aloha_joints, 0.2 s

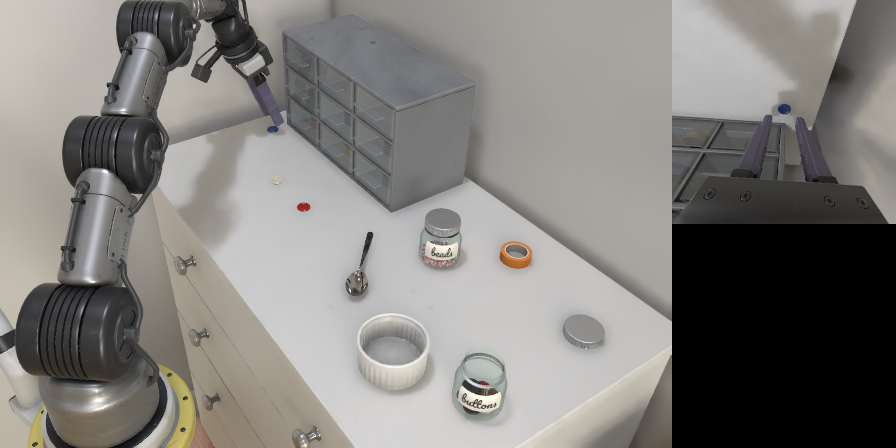R joints -33 56 6 45 -18 61 61, 592 311 35, 32 -11 -94, 34 94 0, 34. Camera -191 -468 635, 61 49 -62, 62 -78 -1
[-0.581, 0.982, 0.110, 0.791, -0.315, 1.064, 1.059, 0.43]

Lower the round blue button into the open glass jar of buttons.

[-0.581, 0.988, 0.129, 0.805, -0.322, 1.030, 1.072, 0.43]
